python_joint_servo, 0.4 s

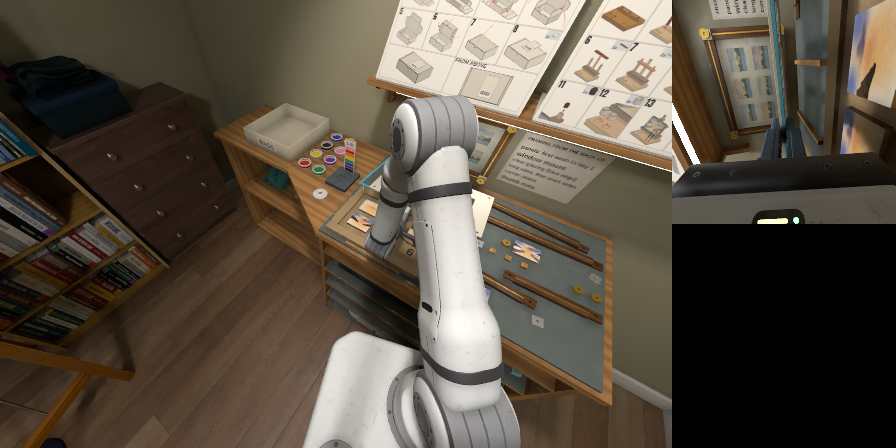R joints -27 44 131 -135 78 87, 603 105 931, 94 -29 -15, -15 5 -99, 6. Torso joints 501. Base. Camera -4 173 1526, 59 19 -78, 30 -95 0
arm.servo_j([-0.473, 0.771, 2.290, -2.357, 1.361, 1.515])
arm.gripper.move(0.006)
torso.move(0.501)
base.move(0.000, 0.000, 0.000)

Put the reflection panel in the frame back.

arm.servo_j([-0.341, 0.775, 2.132, -2.441, 1.143, 1.413])
arm.gripper.move(0.000)
